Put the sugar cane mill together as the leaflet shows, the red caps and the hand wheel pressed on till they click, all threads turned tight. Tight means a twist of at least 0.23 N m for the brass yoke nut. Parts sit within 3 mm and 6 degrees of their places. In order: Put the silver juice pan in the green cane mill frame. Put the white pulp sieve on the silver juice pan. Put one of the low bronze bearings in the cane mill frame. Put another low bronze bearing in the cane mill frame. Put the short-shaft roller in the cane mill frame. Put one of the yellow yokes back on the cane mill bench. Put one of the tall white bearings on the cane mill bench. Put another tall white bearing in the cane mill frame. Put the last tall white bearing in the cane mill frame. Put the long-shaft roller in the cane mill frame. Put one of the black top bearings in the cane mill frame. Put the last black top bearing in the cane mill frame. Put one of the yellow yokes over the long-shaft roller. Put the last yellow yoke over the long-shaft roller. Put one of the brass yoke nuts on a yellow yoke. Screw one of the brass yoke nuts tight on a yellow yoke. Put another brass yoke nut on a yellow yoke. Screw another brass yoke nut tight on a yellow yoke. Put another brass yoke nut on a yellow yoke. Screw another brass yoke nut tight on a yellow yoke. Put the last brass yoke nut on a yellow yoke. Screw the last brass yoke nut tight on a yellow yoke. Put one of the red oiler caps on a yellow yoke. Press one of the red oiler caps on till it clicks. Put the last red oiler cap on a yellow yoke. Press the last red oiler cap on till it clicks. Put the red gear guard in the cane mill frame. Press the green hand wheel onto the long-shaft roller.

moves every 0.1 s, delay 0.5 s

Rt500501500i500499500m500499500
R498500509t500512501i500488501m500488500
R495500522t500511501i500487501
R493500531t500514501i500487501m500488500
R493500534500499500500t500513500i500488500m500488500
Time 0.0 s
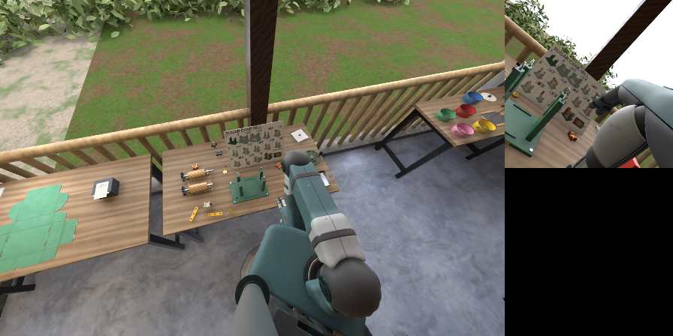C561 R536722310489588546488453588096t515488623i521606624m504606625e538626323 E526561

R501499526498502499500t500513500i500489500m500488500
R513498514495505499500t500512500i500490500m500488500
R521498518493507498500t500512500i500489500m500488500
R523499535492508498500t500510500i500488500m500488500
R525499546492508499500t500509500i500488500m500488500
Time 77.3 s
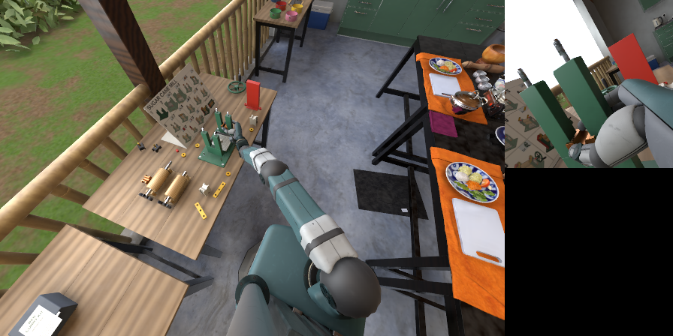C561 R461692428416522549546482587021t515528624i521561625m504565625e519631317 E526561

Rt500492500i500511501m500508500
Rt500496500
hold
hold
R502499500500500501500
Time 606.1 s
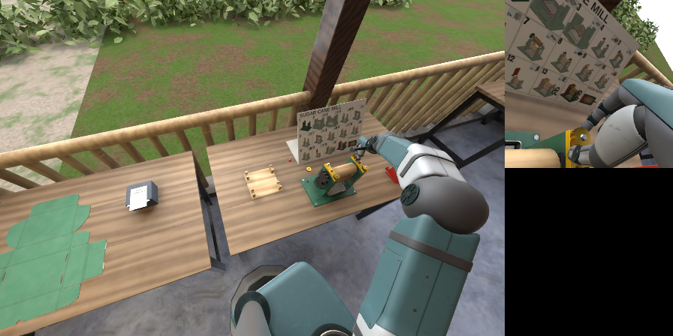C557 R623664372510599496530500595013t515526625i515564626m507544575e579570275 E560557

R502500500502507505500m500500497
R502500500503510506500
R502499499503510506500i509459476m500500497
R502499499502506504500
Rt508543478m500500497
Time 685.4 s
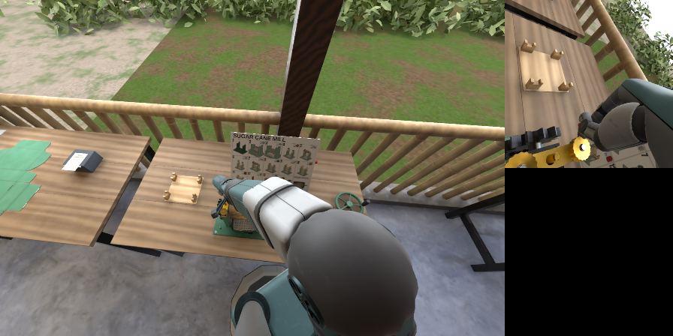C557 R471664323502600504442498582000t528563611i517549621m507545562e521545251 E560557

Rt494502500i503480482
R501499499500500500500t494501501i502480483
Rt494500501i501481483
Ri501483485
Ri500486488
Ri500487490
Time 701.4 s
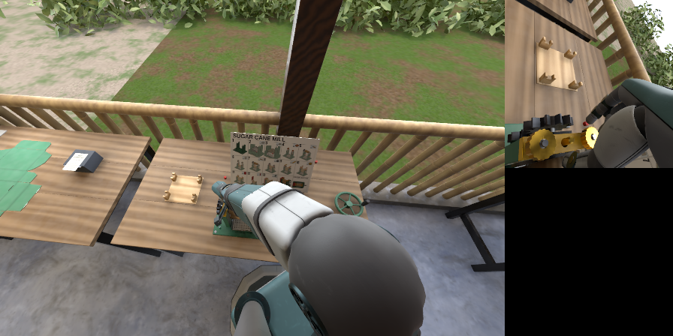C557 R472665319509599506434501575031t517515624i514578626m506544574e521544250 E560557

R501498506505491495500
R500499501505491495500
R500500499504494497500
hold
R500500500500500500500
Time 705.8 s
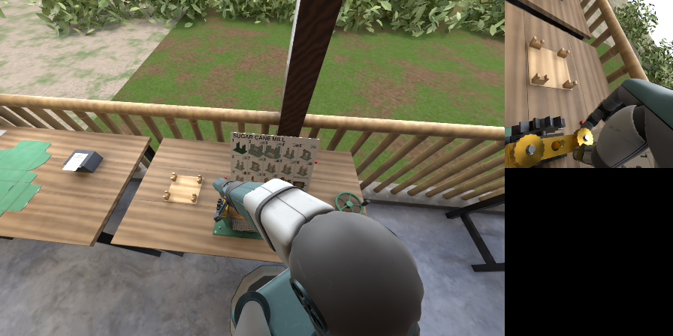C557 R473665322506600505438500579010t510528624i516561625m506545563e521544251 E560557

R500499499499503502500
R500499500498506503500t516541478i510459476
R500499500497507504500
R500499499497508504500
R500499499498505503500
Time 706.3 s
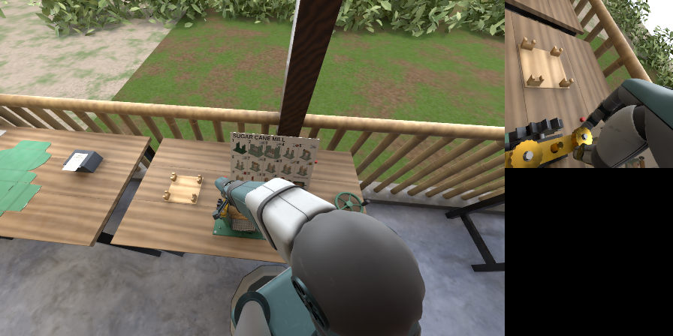C557 R473665322502600502445500583009t510529623i516562625m506545562e521544251 E560557

hold
hold
R500499499499503502500t518541478
R500499499498506504500
R501499500498507504500
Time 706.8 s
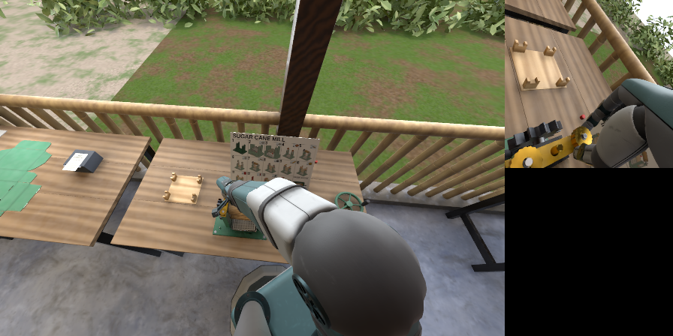C557 R473665322496600498453500588009t510529623i515561625m506545562e521544251 E560557

R501499500498507504500
hold
hold
R501499500500501500500
hold
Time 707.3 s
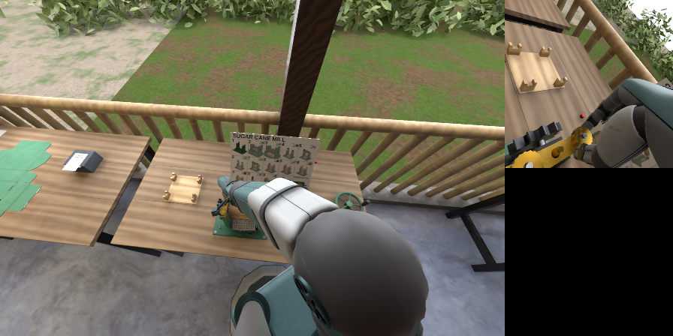C557 R473665322493600497456499590009t509529623i515562625m506545562e522544251 E560557

R502499500500501501500
R502500501499504502500
R503500501498506504500
R503499501498507504500
R503500501498507504500
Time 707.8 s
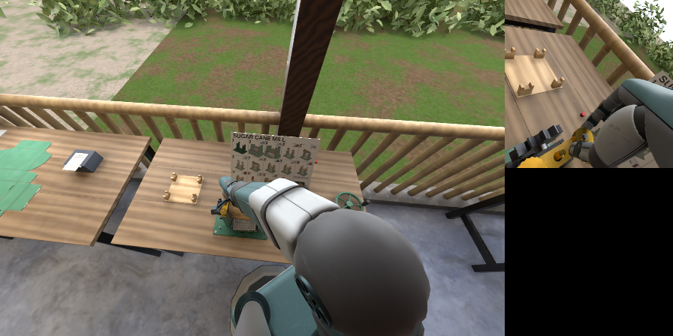C557 R473665322488599496463500593009t517529624i515562625m506545562e522544251 E560557

R503500501499505503500
hold
hold
R503499501499503502500
R504499501499505503500
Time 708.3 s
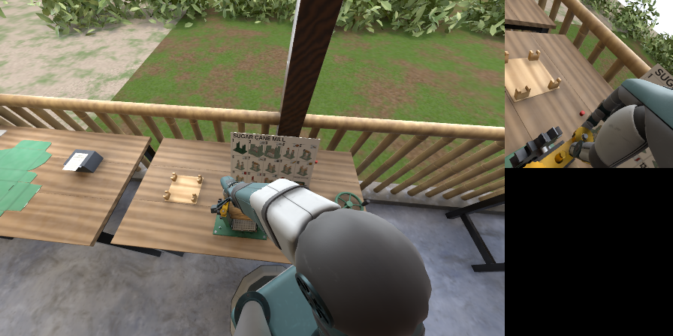C557 R473665322483598495470500595009t516529624i515562625m506545562e522544251 E560557

R504500501499506504500
R504500501499506504500
hold
hold
hold
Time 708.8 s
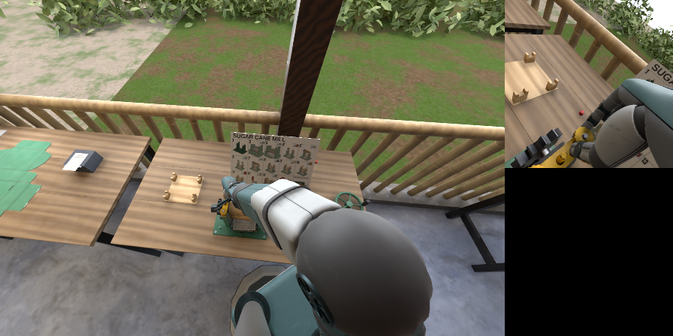C557 R473665322479598495474500597009t516529624i515562625m506545562e523544251 E560557

hold
R504499501
R506500502
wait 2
R505499501
hold
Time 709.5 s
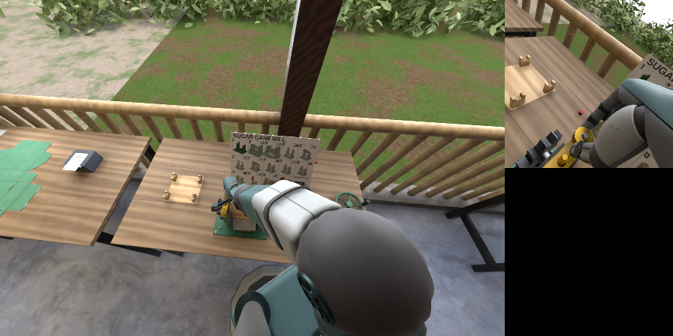C557 R474665322475597495479499598009t515529624i515562625m506545562e523544251 E560557

hold
R501499500500500500500
Rt509541478
R501499500
hold
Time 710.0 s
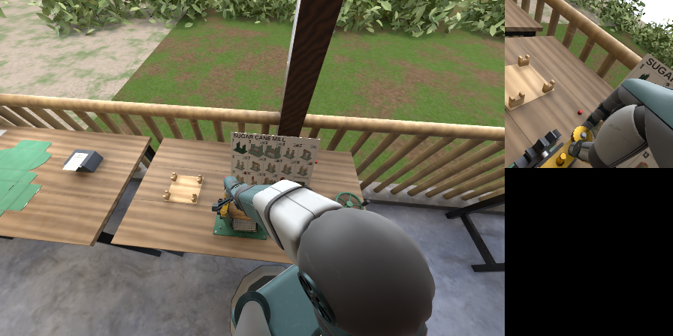C557 R474665322475597496480499598009t518529624i515562625m506545562e523544251 E560557

Rt506527490i505473489
Rt501505499i501495499
Rt500498500i500502500
R502500500t501496500i500503500
Rt501493499i500507499m500500502
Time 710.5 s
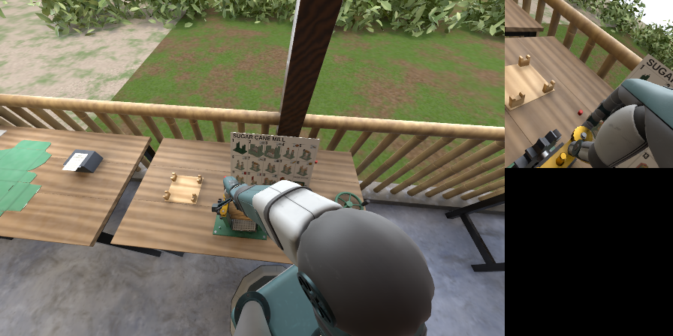C557 R474665322475597496479499598010t518529624i515562625m506545562e523544251 E560557

Rt499491500i500510499m500497504
Rt498494500i500508499m500498507
Rt498499501i500504500m500499509
Rt498501501i500500501
Rm500501505
Rt499502500i500499500
Rt499502500
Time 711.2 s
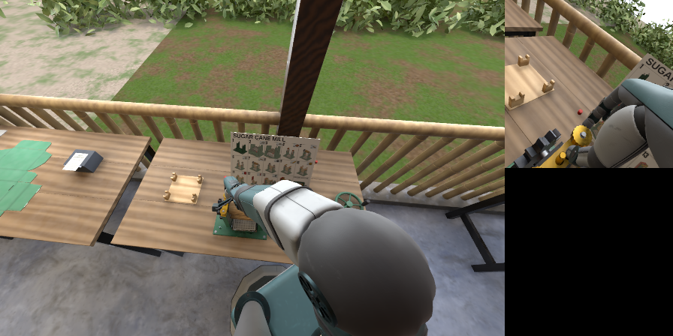C557 R474665322475597496480499598020t518522623i515570625m506544564e523544251 E560557

R501496501
R503487502500501500500t499502500
R502480506
R497480514501498498500t500499500
R491487525502495495500t500499500
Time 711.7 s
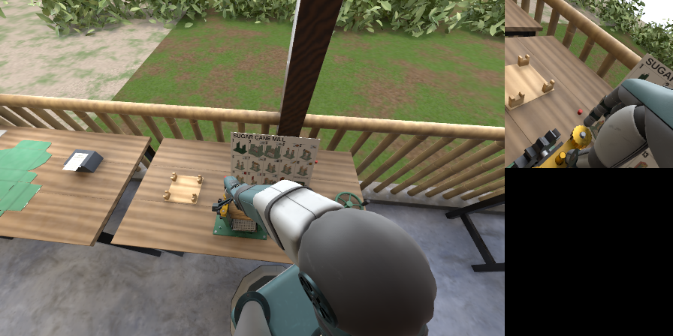C557 R474664322475597496480499598023t516520625i515573626m506543574e523544251 E560557

R487500536502493493500
R485512543502492493500
R486523542503492493500
R488531537503493494500
R491537532503494495500
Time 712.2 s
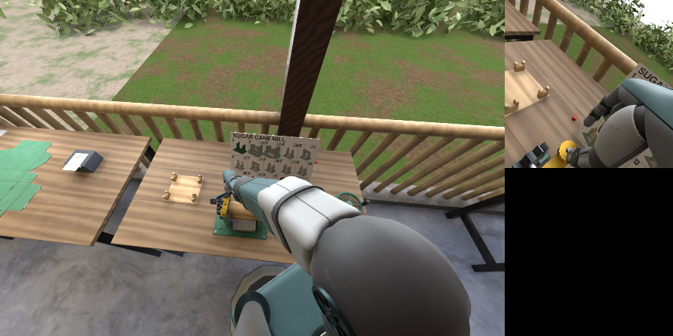C557 R474657327477597496478499598022t515521625i515573625m506543574e525542249 E560557

R492540528502494496500
R493543526502495496500
R494543524502495496500
R494542523502495497500
R495537520502496497500
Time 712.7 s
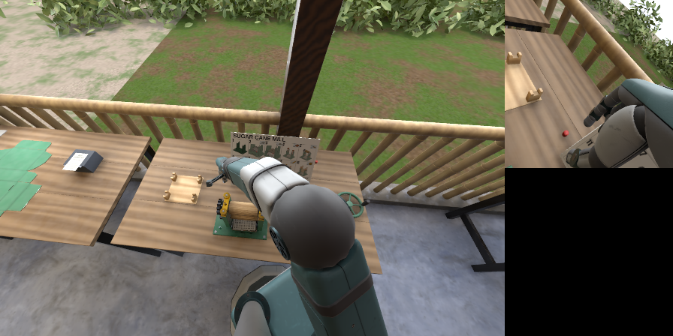C557 R467667347490599497465499594022t515521625i515573625m506543574e518555263 E560557

R497528515502497498500
R498517509
R499507504501499500500
R500502501
hold
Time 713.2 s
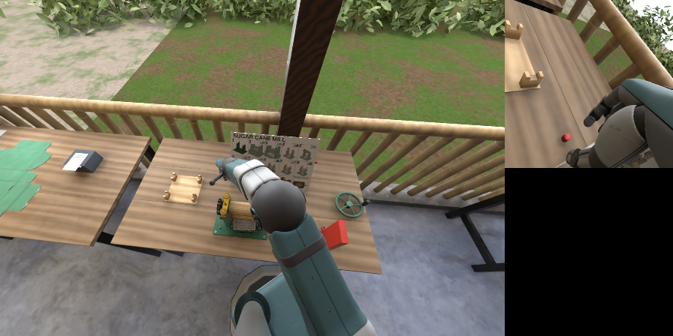C557 R464690361499600499456500590022t515521625i515573625m506543574e512577277 E560557

hold
hold
hold
R499499499
R497499498
hold
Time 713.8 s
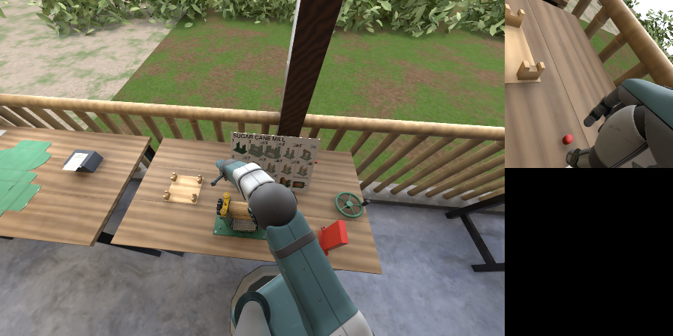C557 R463696364500600500454500589022t515521625i515573625m506543574e511586281 E560557

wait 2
R500507505t500505500i500496500
R499515510500501500500
R499522513t500501500i500498500
R500524514500501500500t501511498i501490498m500500499
R501523512t500501500i500499500m500500501
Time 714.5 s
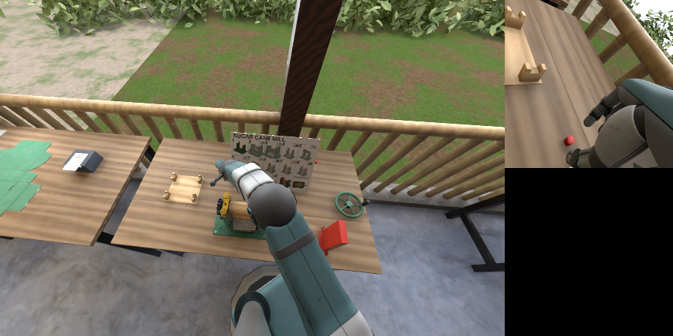C557 R462696364500600500454500589022t515521625i515573625m506543574e510586280 E560557

R501520508t501512497i501489497m500500499
R500517504t499496501i499503501m500500501
R500513501
R500508500
Rt500497500
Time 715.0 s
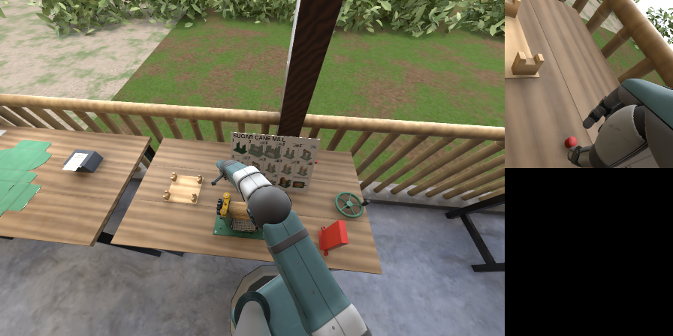C557 R462703368500600500454500589017t515524625i516570625m506543574e510597283 E560557

hold
hold
Rt500506500i500495500
Rt500505500
Rt500505500i500495500
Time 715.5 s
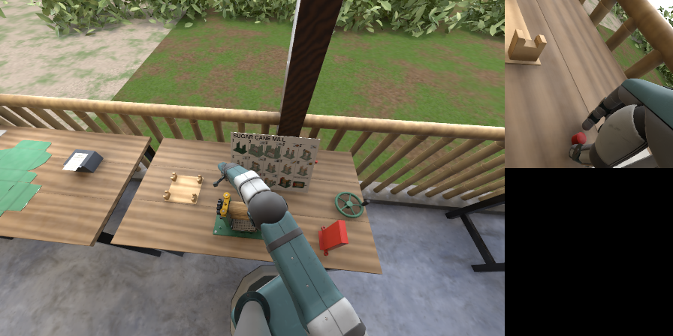C557 R462712371500600500455500589014t515527625i515567625m507543574e510606285 E560557

Rt500504500i500495500
Rt500504500i500495500
Rt500504500i501495500
Rt500500499i500498500
Rt501504498i501495498m500500499
Rt501508498i501492497m500500497
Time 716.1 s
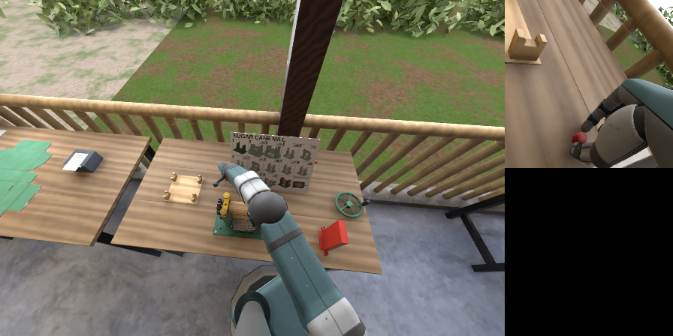C557 R462712371500600500455500589008t515530624i515563625m507543575e510606285 E560557

Rt501509498
R500498500m500500497
R500489499i501493498m500500497
R501479498m500500497
R503470493m500500497
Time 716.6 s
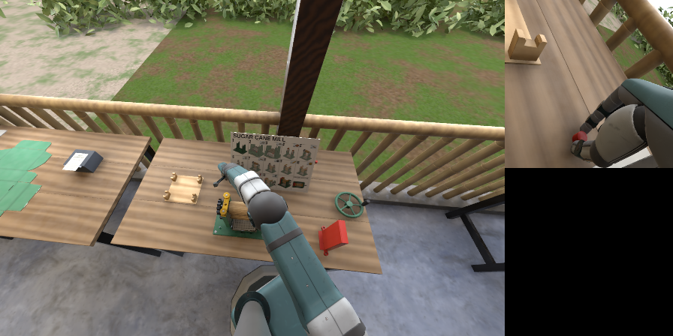C557 R462712371500600500455500589004t515532624i516559626m507543574e510606285 E560557

R505465488
R506461480m500500497
R508460474
R510459471
R511459471500499499500m500500497
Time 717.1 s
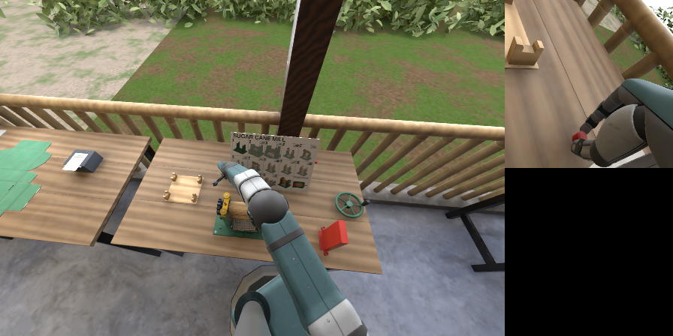C557 R462708371500600500455500589003t515533624i516559625m507544570e510602284 E560557

R510460471
R510460471499499499500
R510461469m500501498
R509463467499499500500
R508466463499498500500
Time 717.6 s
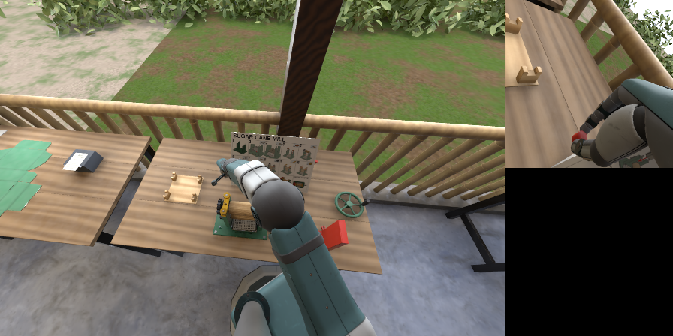C557 R466688360499600501455499589003t515533624i516559625m507544566e513577277 E560557

R507469460499497499500
R507474457499497499500
R506479455500497500500
R506482455500496500500
R506485458499496499500
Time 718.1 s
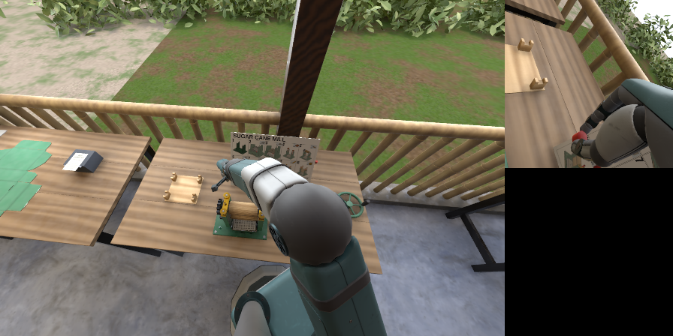C557 R471667344499600501453499588003t515533624i516559625m507545563e519554263 E560557

R505489467499497499500
R502493478499498500500
R501497489
hold
hold
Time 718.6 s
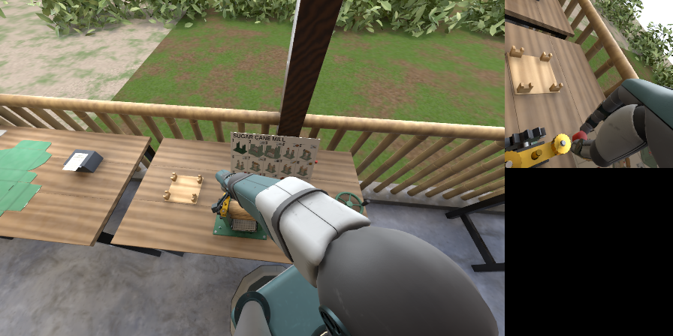C557 R475653321500600501448498585003t515533624i516559625m507545563e526539244 E560557

hold
hold
R496506502
R493513504
R491517506
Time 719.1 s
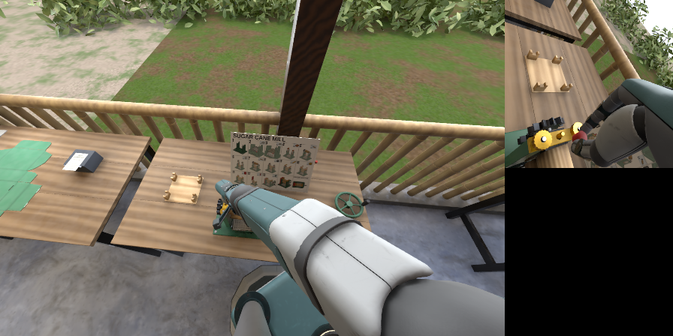C557 R477650311500600501445499584003t515533624i516559625m507545563e530535237 E560557

R491517506
R494515503
R498511501501500500500
R500506500
hold
R500500500500500500500
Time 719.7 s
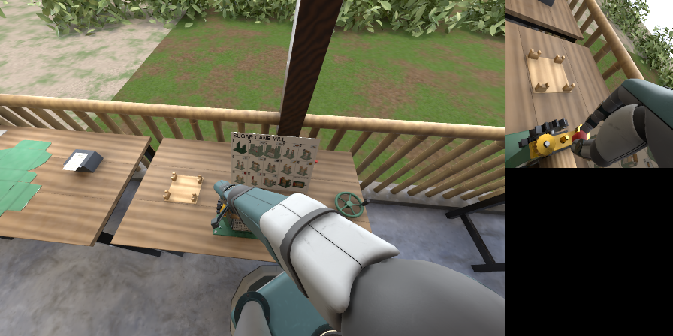C557 R474655312500600500445500584003t515533624i516559625m507545563e527537240 E560557

hold
hold
R500502499
R499504499
R499504499
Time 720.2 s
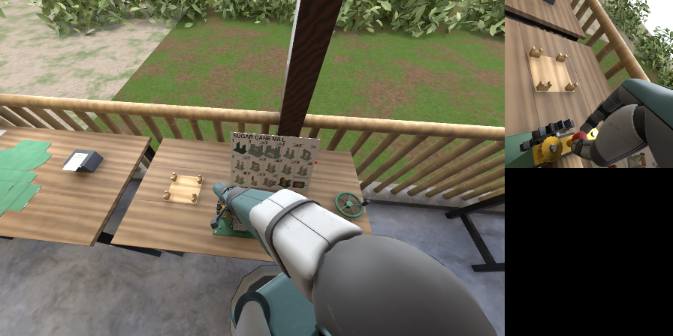C557 R473660314499600500445499583003t515533624i516559625m507545563e524540244 E560557

R500503500
R501504500
R501505500
R500504500
hold
hold
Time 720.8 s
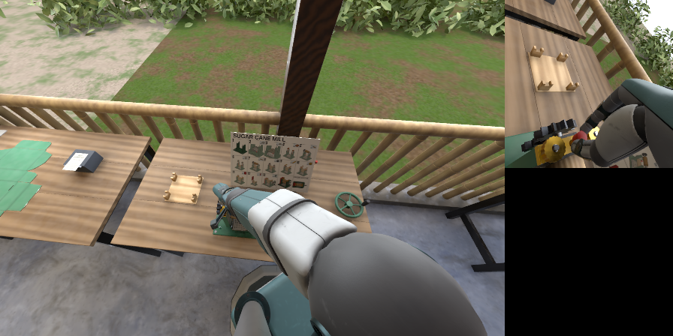C557 R472661313499600500445499583003t515533624i516559625m507545563e523540245 E560557

Rt501506498i501494498
Rt500502499i500498499
Rt500499500i500501500
Rt500497500i500503500
Rt500495500i499505500
Rt500496500
Rt500498500i499504500m500500502
Ri500502500m500497504
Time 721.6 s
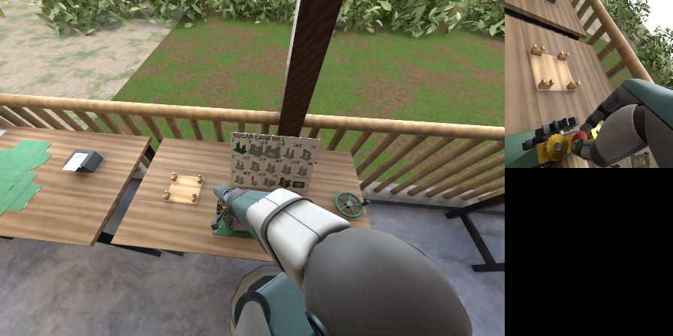C557 R473663313499600500445499583004t515532624i516559625m507545563e523541246 E560557

R500499500m500500506
R500494500m500498506
R500488500m499500507
R500486500
R501488499m499501504
R500493500
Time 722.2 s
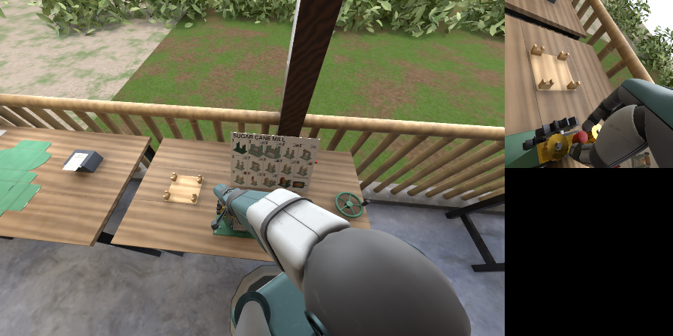C557 R473663313499600500445499583011t515528624i515565625m507544564e523541246 E560557

hold
R500500500
hold
R500500500t500493500i500506500
R498500504501500501500t500489500i500510500
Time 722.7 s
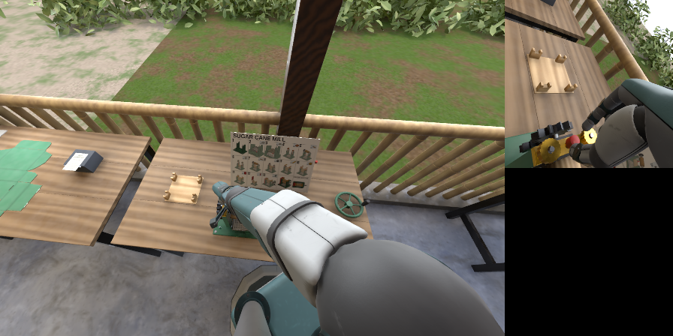C557 R473658313499600500445499583011t515528624i515566625m506543573e525539243 E560557

R495500508502500501500
R493499510503500501500
R493499510503500502500t500498500
R494501510503500502500
R495502509
R496505505
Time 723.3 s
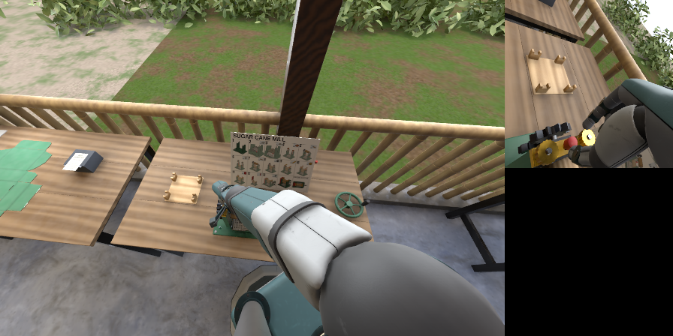C557 R472657314499600500445499583015t515525624i515568625m506544574e525539243 E560557

R498507502501500500500
R500506500
R501505500
R500508500
R500509500500500500500t500500501
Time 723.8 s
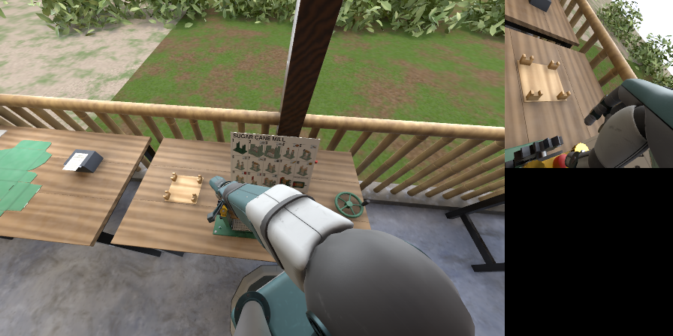C557 R469657320496600505445494583027t515517624i515576625m506544574e523541246 E560557

R500511500
R501513500
hold
hold
hold
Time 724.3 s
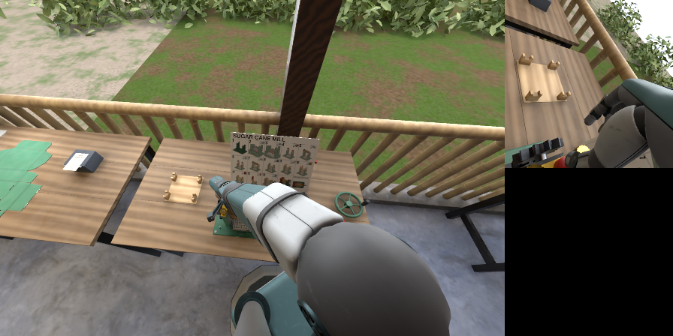C557 R468659321496600506444493583027t515518624i515576625m506544574e521542248 E560557

R501514500
hold
R502515499t500499501
R503515499t500498501
R503515498
R504515497
R504515497t500496501
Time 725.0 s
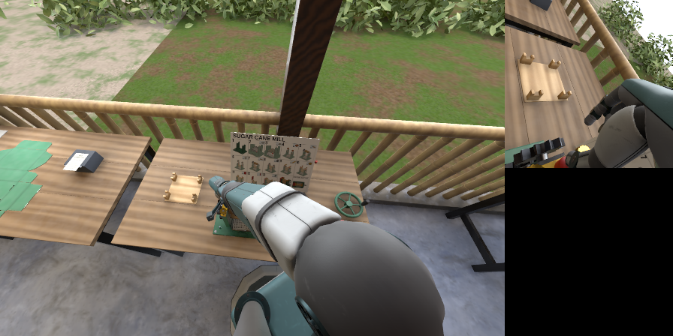C557 R468660321497600505444494583026t515519624i515576625m506544574e521543249 E560557

R504514498t500494502
R503514498t500492502
Rt499490502
Rt499489502
Rt499488502
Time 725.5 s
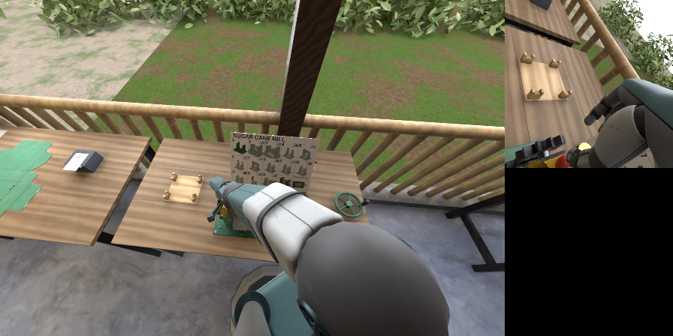C557 R468660320497600505445494583022t516522624i515576625m506544574e521542248 E560557

Rt499487501
Rt498486501
R502513499t498485501
R501504500t498485501
R500493501501501501500
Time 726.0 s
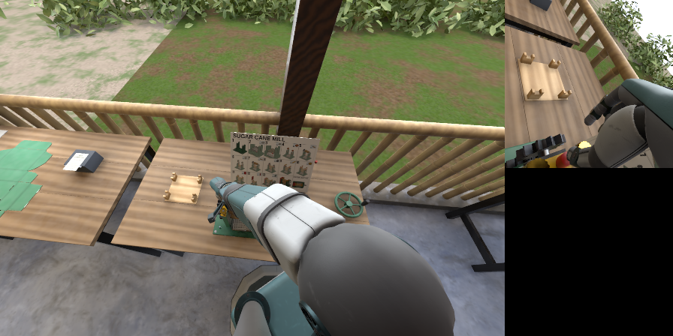C557 R469659320496600505445494583021t516523624i515576625m506544574e522542248 E560557

R500485501501504504500t499486501
R500482502500508508500t501501500
R501488501499511511500t501508499
R502496501498513512500t501510499
R502498501497514513500
